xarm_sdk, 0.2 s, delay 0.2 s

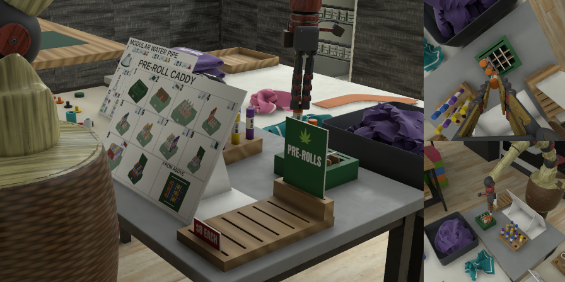R 706 150 192, -2 1 -100, -32 -95 0, 20. Base. Camera -61 -1024 598, 39 85 -35, 91 -42 0
arm.set_servo_cartesian([705.6, 150.3, 192.1, -179.7, 1.1, -18.9])
arm.set_gripper_position(131)
base.move(0.0, 0.0, 0.0)

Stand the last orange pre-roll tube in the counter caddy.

arm.set_servo_cartesian([705.9, 152.4, 189.3, -179.7, 1.1, -18.9])
arm.set_gripper_position(94)
